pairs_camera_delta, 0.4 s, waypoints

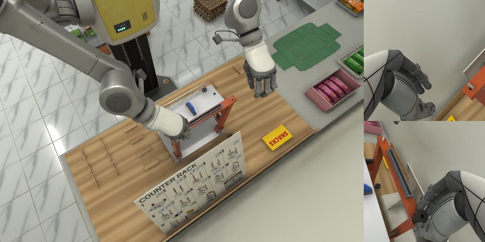R -24 34 600, 2 38 92, 95 28 -14, 20, tips 15 32 134, 26 68 135, 7 68 135, -11 47 60. L 239 -102 631, 25 55 80, -31 -73 60, 24, tips 15 -30 134, 25 -70 135, 7 -70 136, -12 -71 132. Base. Camera 1701, -2 -38 -92

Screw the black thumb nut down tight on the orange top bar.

R: position x=+0 y=-1 z=+1 rotation rx=+0.5 ry=+9.9 rz=+24.3 grip=-15 thumb thumb_x=+1 thumb_y=+11 thumb_z=-2 index index_x=-1 index_y=-5 index_z=-1 middle middle_x=+0 middle_y=-3 middle_z=-1 ring ring_x=+0 ring_y=-1 ring_z=+0 | L: position x=+0 y=+0 z=+0 thumb thumb_x=+0 thumb_y=+0 thumb_z=+0 index index_x=+0 index_y=+0 index_z=+0 middle middle_x=+0 middle_y=+0 middle_z=+0 | base forward=+0 left=+0 turn_left=+0.0
